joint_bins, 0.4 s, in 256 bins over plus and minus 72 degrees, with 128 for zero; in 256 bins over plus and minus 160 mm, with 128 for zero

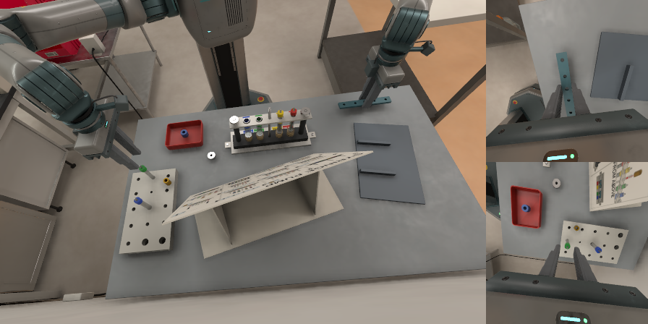R joints 119 56 -111 94 -74 93 -40, 602 -406 153, 0 0 -100, 97 -25 -1, 34. L joints 96 55 -94 102 94 -90 -57, 596 348 37, -1 0 -100, 97 -25 -1, 23. Torso joints 574. Camera 992 -162 659, -47 6 -88, 32 94 -10

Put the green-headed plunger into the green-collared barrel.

127 129 128 129 127 126 128 68 128 128 128 128 128 128 128 26 128
